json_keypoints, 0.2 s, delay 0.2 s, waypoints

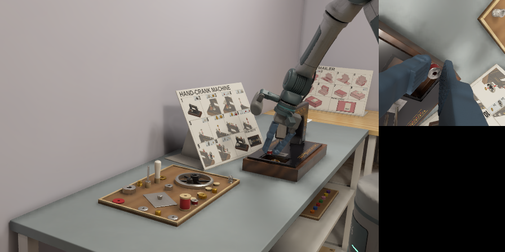R 384 -373 99, 30 -3 -95, 95 1 30, 17. Base. Camera 498 1157 521, 10 -97 -23, -99 -11 5
{"arm": {"points": [348.3, -368.8, 213.9, 366.5, -372.7, 93.9, 402.0, -372.4, 105.0]}, "base": [0.0, 0.0, 0.000]}

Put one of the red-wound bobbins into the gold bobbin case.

{"arm": {"points": [330.5, -384.2, 193.1, 348.1, -391.5, 73.2, 382.8, -395.6, 84.1]}, "base": [0.7, -0.4, 0.000]}
